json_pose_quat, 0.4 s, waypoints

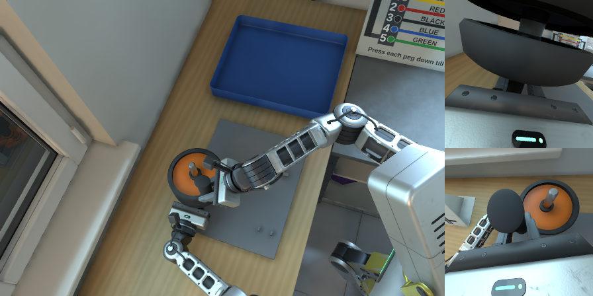R 557 89 252, 57 36 -74, 53 -85 0, 26. L 632 46 81, 29 -96 1, -96 -29 0, 32. Base. Camera 242 287 1246, 32 -30 -90, -81 -58 -9
{"right": {"position": [0.557, 0.089, 0.252], "rotation": [0.102, -0.895, -0.259, -0.348], "gripper": 0.026}, "left": {"position": [0.632, 0.046, 0.081], "rotation": [0.424, 0.564, -0.419, 0.571], "gripper": 0.032}, "base": [0.000, 0.000, 0.000]}

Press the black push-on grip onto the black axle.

{"right": {"position": [0.634, 0.050, 0.303], "rotation": [0.125, -0.874, -0.318, -0.346], "gripper": 0.017}, "left": {"position": [0.631, 0.046, 0.078], "rotation": [0.423, 0.566, -0.421, 0.569], "gripper": 0.000}}
